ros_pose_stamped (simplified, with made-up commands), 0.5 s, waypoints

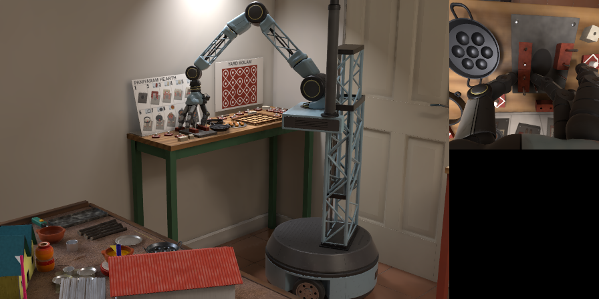R 678 123 44, -15 11 -98, 43 90 4, 25, tips 0 -26 176, 30 106 171, 0 23 178, -30 106 170. Base. Camera -699 3164 770, 36 -90 -25, -93 -37 0
pose: {position: {x: 0.6776, y: 0.1226, z: 0.0439}, orientation: {x: -0.220, y: -0.971, z: -0.038, w: 0.086}}
gripper: {position: 0.0253}
thumb: {thumb_x: 0.0000, thumb_y: -0.0257, thumb_z: 0.1765}
index: {index_x: 0.0303, index_y: 0.1056, index_z: 0.1707}
middle: {middle_x: 0.0000, middle_y: 0.0229, middle_z: 0.1785}
ring: {ring_x: -0.0303, ring_y: 0.1060, ring_z: 0.1702}
base: {forward: 0.0000, left: 0.0000, turn_left: 0.000}

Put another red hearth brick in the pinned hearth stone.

pose: {position: {x: 0.6782, y: 0.1228, z: 0.0439}, orientation: {x: -0.216, y: -0.972, z: -0.040, w: 0.082}}
gripper: {position: 0.0322}
thumb: {thumb_x: 0.0000, thumb_y: -0.0284, thumb_z: 0.1764}
index: {index_x: 0.0303, index_y: 0.1222, index_z: 0.1588}
middle: {middle_x: 0.0000, middle_y: 0.0263, middle_z: 0.1784}
ring: {ring_x: -0.0303, ring_y: 0.1225, ring_z: 0.1584}
base: {forward: -0.0002, left: 0.0000, turn_left: 0.000}
